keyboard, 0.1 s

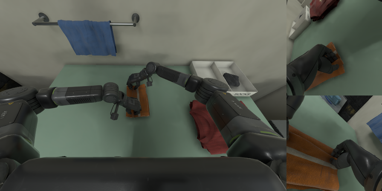R -72 552 428, -15 99 1, -99 -15 4, 9, tips 17 37 123, 21 60 125, 4 61 125, -13 61 122, -28 63 109. L -62 551 234, -13 99 -1, -99 -13 -9, 14, tips 14 -32 125, 21 -61 125, 4 -60 124, -13 -60 122, -28 -62 109. Base. Head 0 54. Camera 576, 0 83 55, 100 0 0

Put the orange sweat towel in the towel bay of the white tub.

R> a1 l1 z18 thumb 0 -3 0 index 1 2 0 middle 0 1 0 ring 0 1 0 little 0 1 0 L> a2 f1 l2 z7 thumb 1 3 -1 index 0 -4 -1 middle 0 -3 0 ring 0 -3 0 little 0 -4 0
